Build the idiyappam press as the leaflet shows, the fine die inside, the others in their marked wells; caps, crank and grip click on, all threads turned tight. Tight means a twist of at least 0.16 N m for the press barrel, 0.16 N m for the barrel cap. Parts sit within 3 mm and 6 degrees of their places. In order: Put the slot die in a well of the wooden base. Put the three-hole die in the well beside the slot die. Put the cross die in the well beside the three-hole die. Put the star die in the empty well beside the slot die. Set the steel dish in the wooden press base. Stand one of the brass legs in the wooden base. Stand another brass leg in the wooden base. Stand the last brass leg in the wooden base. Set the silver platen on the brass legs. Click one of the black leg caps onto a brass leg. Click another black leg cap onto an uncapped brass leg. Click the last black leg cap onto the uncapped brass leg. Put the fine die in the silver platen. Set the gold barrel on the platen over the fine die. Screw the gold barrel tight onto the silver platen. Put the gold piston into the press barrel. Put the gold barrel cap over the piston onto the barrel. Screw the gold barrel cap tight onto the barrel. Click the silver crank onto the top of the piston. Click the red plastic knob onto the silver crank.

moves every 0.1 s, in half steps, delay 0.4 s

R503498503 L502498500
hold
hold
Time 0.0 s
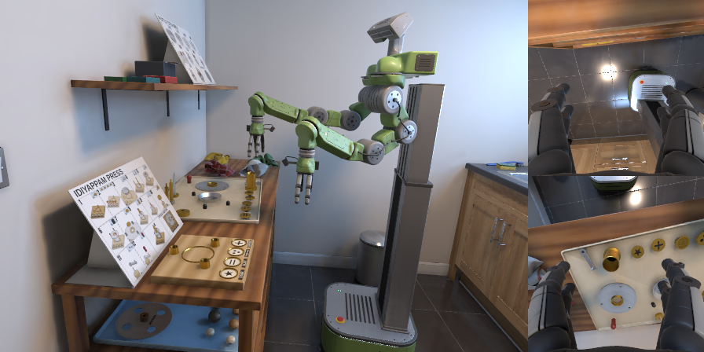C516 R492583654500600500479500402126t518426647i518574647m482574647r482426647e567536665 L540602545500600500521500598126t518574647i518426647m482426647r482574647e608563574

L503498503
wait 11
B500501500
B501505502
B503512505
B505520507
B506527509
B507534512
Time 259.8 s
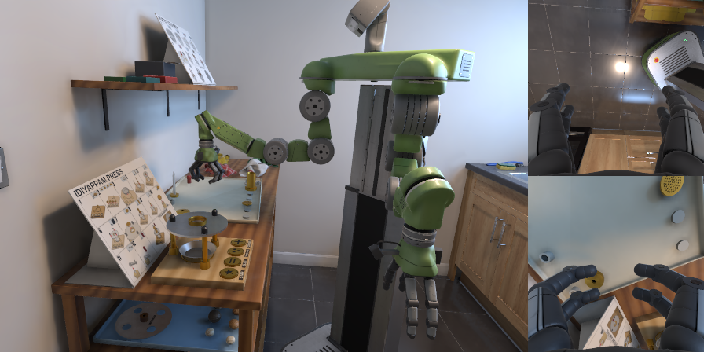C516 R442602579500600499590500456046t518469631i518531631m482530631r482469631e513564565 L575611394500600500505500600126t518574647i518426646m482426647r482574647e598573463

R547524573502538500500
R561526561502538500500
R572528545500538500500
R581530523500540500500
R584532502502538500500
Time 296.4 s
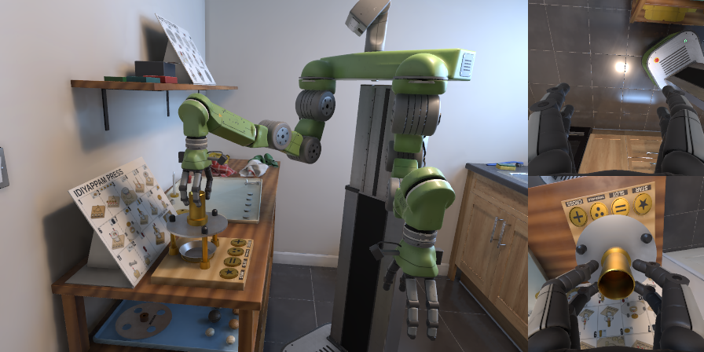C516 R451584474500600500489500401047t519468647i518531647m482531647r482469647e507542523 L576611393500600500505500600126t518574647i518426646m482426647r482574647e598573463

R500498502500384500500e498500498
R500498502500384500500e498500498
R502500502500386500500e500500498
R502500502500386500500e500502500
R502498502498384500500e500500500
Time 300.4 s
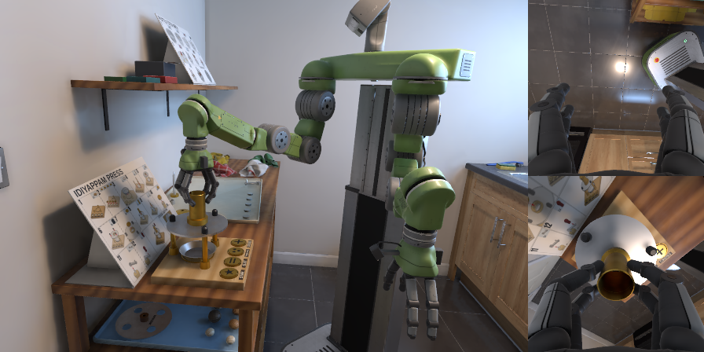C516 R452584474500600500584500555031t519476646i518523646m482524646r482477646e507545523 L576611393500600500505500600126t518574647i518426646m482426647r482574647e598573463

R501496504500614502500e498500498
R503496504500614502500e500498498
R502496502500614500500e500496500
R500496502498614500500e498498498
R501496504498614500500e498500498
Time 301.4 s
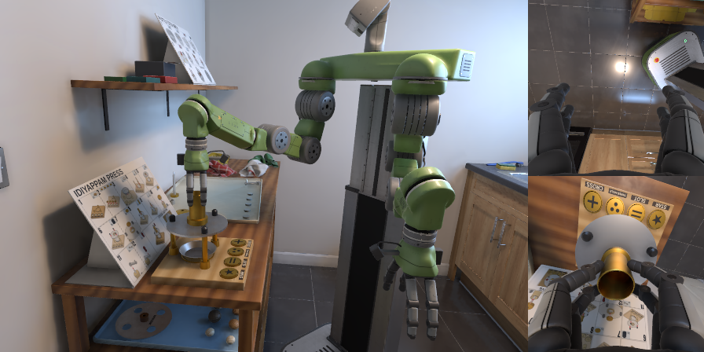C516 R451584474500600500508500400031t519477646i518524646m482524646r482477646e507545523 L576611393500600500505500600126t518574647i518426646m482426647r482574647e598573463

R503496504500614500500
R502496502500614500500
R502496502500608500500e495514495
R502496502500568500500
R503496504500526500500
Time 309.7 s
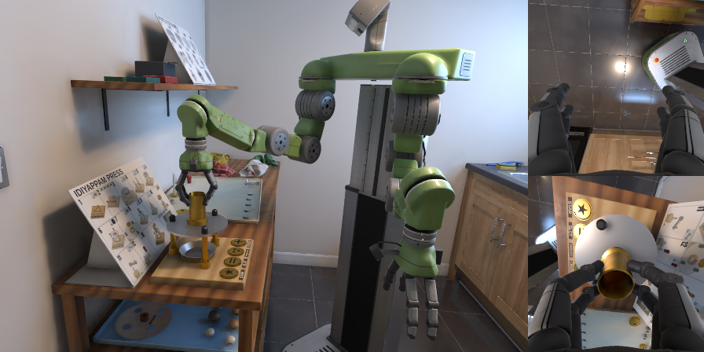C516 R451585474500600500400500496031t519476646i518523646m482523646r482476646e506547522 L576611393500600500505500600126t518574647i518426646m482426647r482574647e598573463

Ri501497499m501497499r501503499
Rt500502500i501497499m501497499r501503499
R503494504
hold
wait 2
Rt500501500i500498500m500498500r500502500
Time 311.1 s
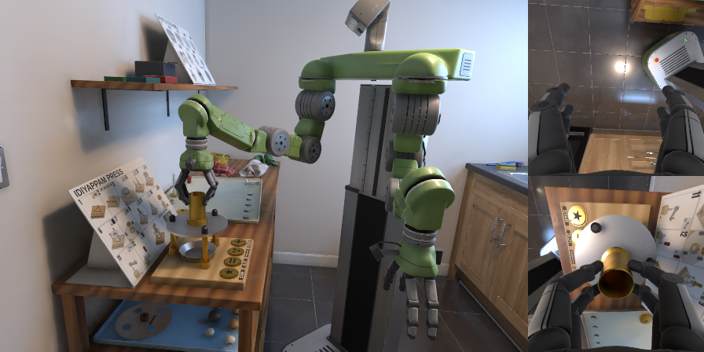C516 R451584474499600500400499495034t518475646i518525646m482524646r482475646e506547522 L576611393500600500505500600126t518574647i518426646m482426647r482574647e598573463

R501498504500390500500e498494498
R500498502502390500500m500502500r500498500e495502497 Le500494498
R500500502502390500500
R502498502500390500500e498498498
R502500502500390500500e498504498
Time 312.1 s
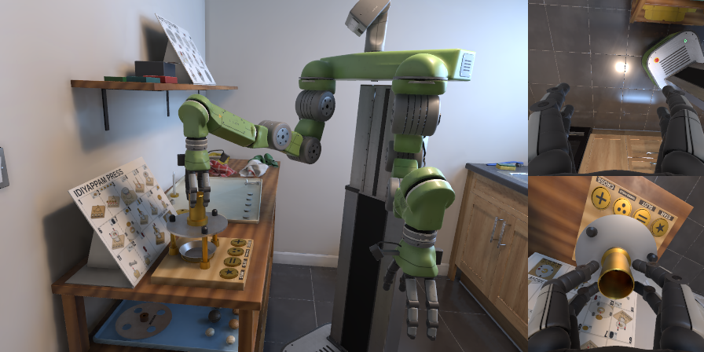C516 R451584474500600500544500410046t518469647i518531647m482531646r482469646e507542523 L576611393500600500505500600126t518574647i518426646m482426647r482574647e598573463

R502500502500390500500e498500498
R502498502500390500500e500498498
R503498504500390500500e498500498
R501498504500398500500
R500500502500434500500e498502498 Le500498498
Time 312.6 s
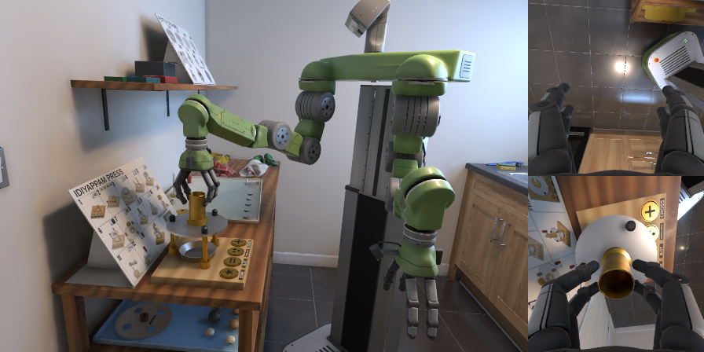C516 R451584474500600500599500487046t518469647i518531647m482531646r482469646e507542523 L576611393500600500505500600126t518574647i518426646m482426647r482574647e598573463

hold
hold
R502498502500500500500
hold
hold
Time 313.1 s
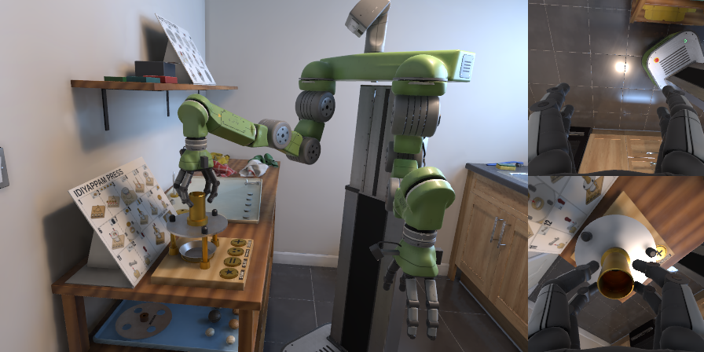C516 R451584474500600500573500568046t518469647i518531647m482531646r482469646e507542523 L576611393500600500505500600126t518574647i518426646m482426647r482574647e598573463

hold
hold
R501500504
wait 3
R502502502t500505500i500494500m500495500r500505500
Rt500511500i500489500m500489500r500511500
Rt500512500i500488500m500489500r500512500
R500500502498506500500t500511500i500489500m500489500r500512500
R500500502498542500500t500502499i500497499m500498499r500502499
R502500502500580500500t500504498i500493497m500494498r500505498
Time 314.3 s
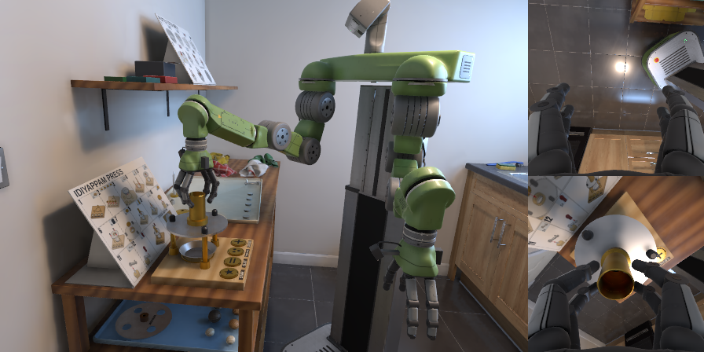C516 R452585474500600500572500569042t518471647i518529647m482529646r482471646e507542523 L576611393500600500505500600126t518574647i518426646m482426647r482574647e598573463

R502502502500602500500m500494497e497516494 Le500498498
R500500502500606500500r500505498
R502498502500604500500t500504498e498502498
R500498502500604500500e500494500
R502498502498604500500
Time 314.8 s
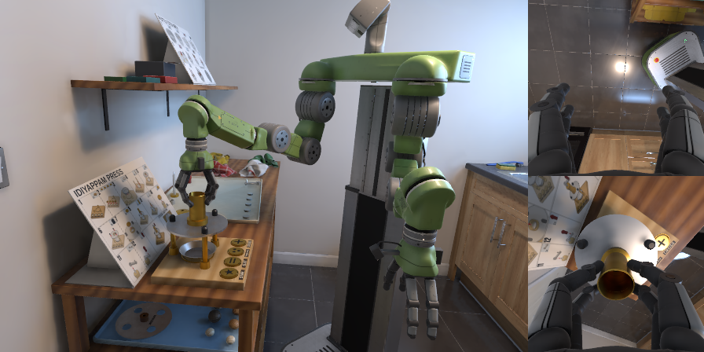C516 R451585474500600500589500546031t518476647i518524647m482524647r482476647e507544523 L576611393500600500505500600126t518574647i518426646m482426647r482574647e598573463

R501498504498606500500e498504498
R500498502500606500500e498500498
R500498502500606500500e498496498
R502498502500604500500e498500498
R502498502498604500500e498498500
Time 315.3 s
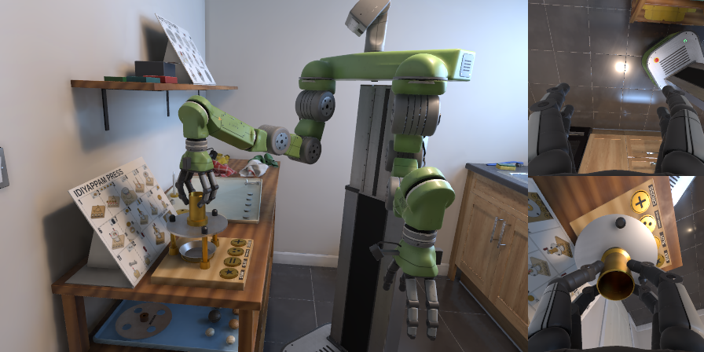C516 R451585473499600500585500447031t518476646i518523646m482523646r482476646e507546523 L576611393500600500505500600126t518574647i518426646m482426647r482574647e598572463

R500498502498606500500e498498500
R501498504498606498500e498500498
R503498504500604498500t500503499i500497499m500498499r500502499e498500498
R502498502500598500500t500503499m500496499r500503499e498500498
R500498502500564500500t500503499i500496499m500495499r500504499
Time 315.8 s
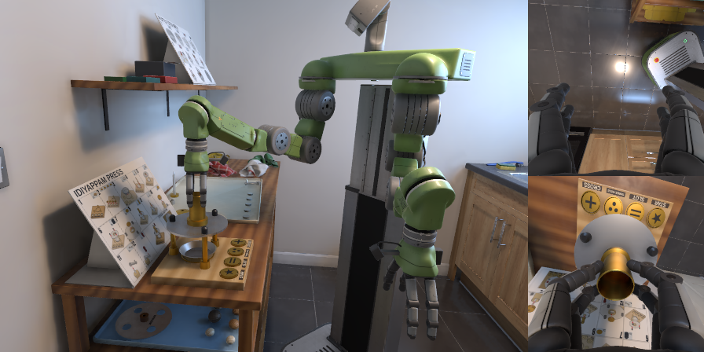C516 R451585473499600500506500400031t518476646i518523646m482523646r482477646e507546522 L576611393500600500505500600126t518574647i518426646m482426647r482574647e598572463

R501498504500526500500t500502500i500497499m500495499
Rr500504499
Rt500503499r500504499
R502498502498502500500t500505499i500495499m500493499r500506499
R502498502498516500500i500494498m500492498r500507498
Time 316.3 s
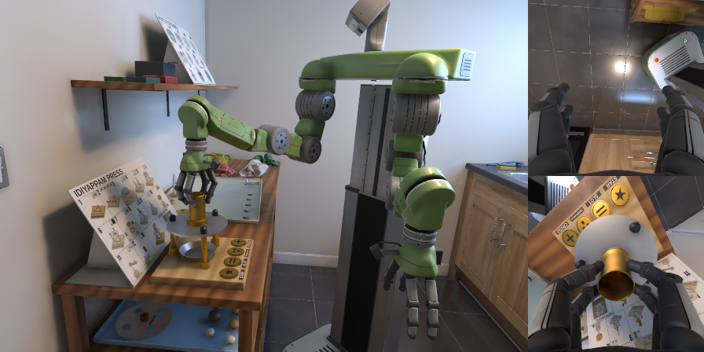C516 R451585473500600500436500423030t518476646i518522646m482524646r482476646e507546522 L576611393500600500505500600126t518574647i518426646m482426647r482574647e598572463

R501498504500530500500t500505499e498498498
R500498502500536500500i500494498m500491498
R500498502500538500500m500492498
R501498504500538500500
R501498504500536500500
R501498504500524500500r500508498
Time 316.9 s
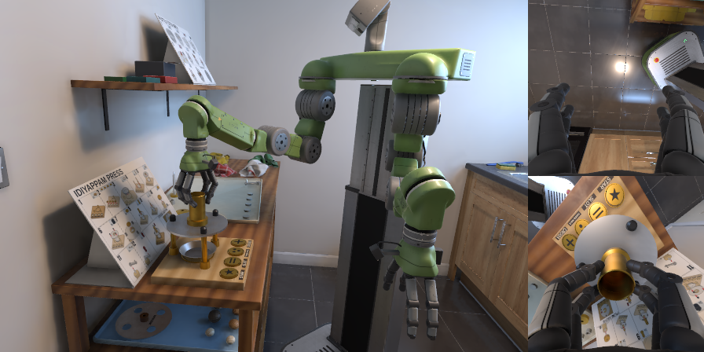C516 R452585473500600500429500430029t519477646i518522646m482524646r482477646e507546522 L576611393500600500505500600126t518574647i518426646m482426647r482574647e598572463

hold
hold
R500498502500504500500t500506498i500492498m500490497r500509497
R500498502500508500500t500508497i500489497m500487496r500512496
R503498504500518502500i500488497m500486496r500513496
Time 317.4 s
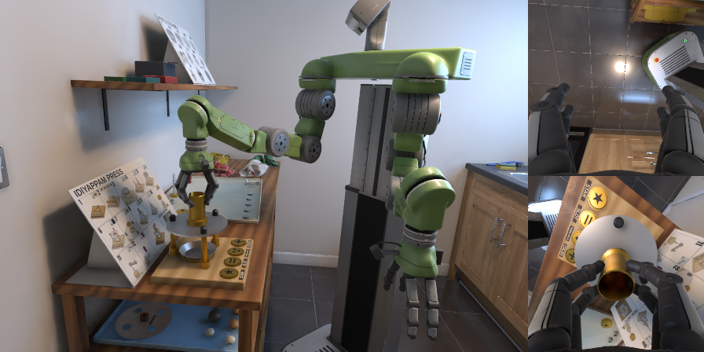C516 R451585473500600500412500453029t519477646i518522646m482524646r482477646e506547522 L576611393500600500505500600126t518574647i518426646m482426647r482574647e598572463

R503498504500526502500t500509497
R500498502500530500500
R501498504498532498500
R501498504498532500500
R503498504500530500500
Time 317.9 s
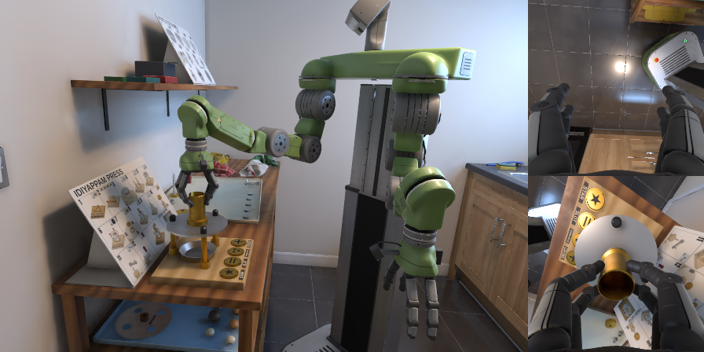C516 R451585473500600500409500459028t519477646i518522646m482523646r482478646e506548522 L576611393500600500505500600126t518574647i518426646m482426647r482574647e598572463

R502498502500520500500
R500498502500510500500
hold
hold
R501498506500502500500t500503499i500495498m500493498r500507498
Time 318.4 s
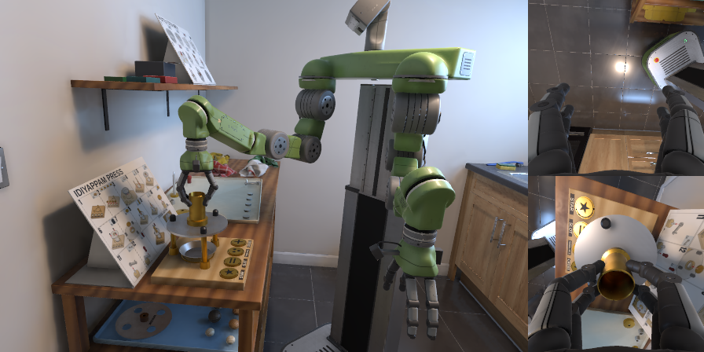C516 R452585473500600500402500482027t519478646i518521646m482523646r482477646e506550522 L576611393500600500505500600126t518574647i518426646m482426647r482574647e598572463

R501496504500500500500t500501500i500499500m500499500r500501500
Rt500499500i500501500m500501500r500499500
R501490504t500498500i500502500m500501500r500499500e500486502 Le500502498
R503474506t500498500i500502500m500502500r500498500
R501458506t500498500i500502500m500502500r500498500
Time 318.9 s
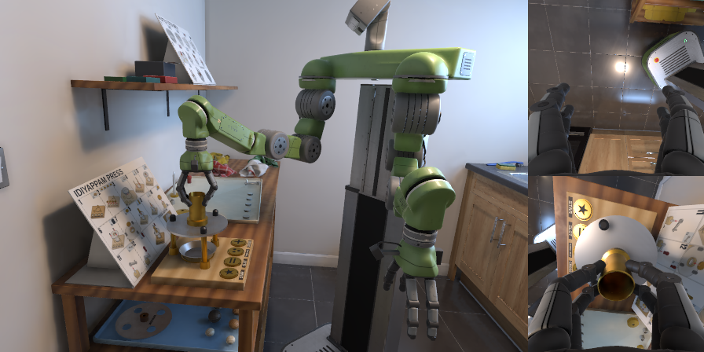C516 R452585473500600500401500485026t519479646i518521646m482524646r482477646e506550522 L576611393500600500505500600126t518574647i518426646m482426647r482574647e598572463

R500452510t500493500i500507500m500506500r500494500
R497454519t500492500i500508500m500505500r500495500
R491466542
R483482566500498500500t500498500i500503500
R473508584e501498542 Le500502498
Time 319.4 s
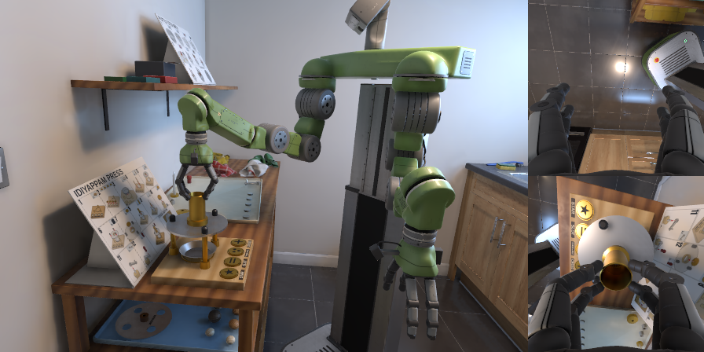C516 R451579474500600500401500485035t519475646i518525647m482527646r482473646e506545522 L576611393500600500505500600126t518574647i518426646m482426647r482574647e598572463

R470534586i500499500e499518543
R470556574502498500500
R475568555
R481560534
R491546520500500500500
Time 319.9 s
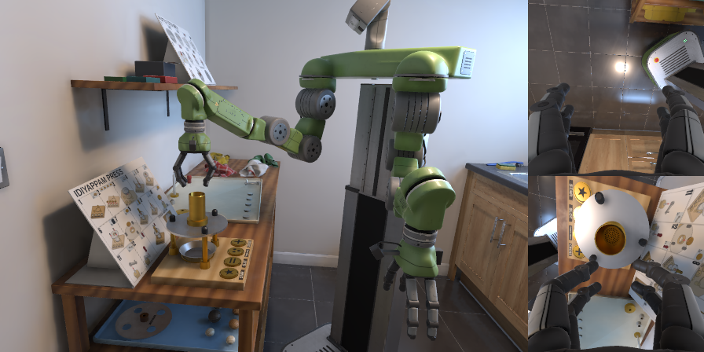C516 R447575488499600499401499485048t519468646i518532647m482531647r482469646e506539529 L576611393500600500505500600126t518574647i518426646m482426647r482574647e598572463

R497524509
hold
hold
hold
B499499500
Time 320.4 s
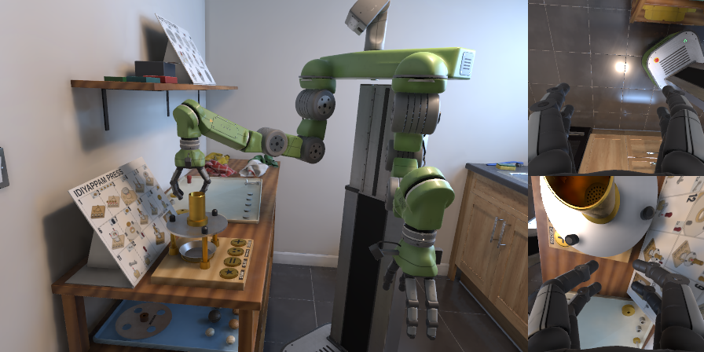C516 R441590499500600500401500483047t519468646i518531647m482531647r482469646e506550535 L575611393500600500505500600126t518574647i518426646m482426647r482574647e598573463

B495492501
B488479502
B481465503
B475456504
B473452504
